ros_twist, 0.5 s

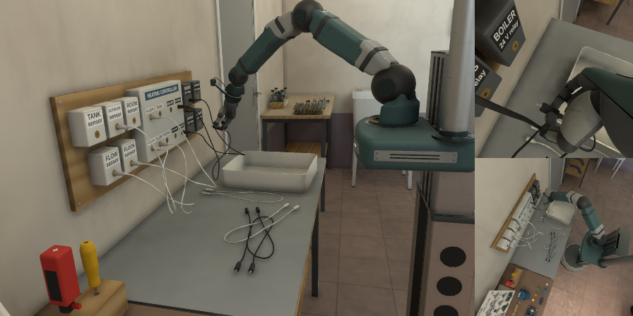R 683 -270 247, 46 43 -77, -4 -86 -50, 2, tips 18 34 106, 18 57 108, 7 45 63. Base. Camera 173 1136 566, 28 -92 -28, -96 -28 -5

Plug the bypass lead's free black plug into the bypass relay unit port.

twist: {linear: {x: 0.115, y: 0.066, z: -0.028}, angular: {x: 0.06, y: 0.01, z: 0.00}}
gripper: {position: 0.000}
thumb: {thumb_x: 0.000, thumb_y: 0.002, thumb_z: 0.000}
index: {index_x: 0.002, index_y: -0.002, index_z: -0.001}
middle: {middle_x: 0.000, middle_y: 0.000, middle_z: 0.000}
cmd_vel: {linear: {x: 0.000, y: 0.000}, angular: {z: 0.000}}
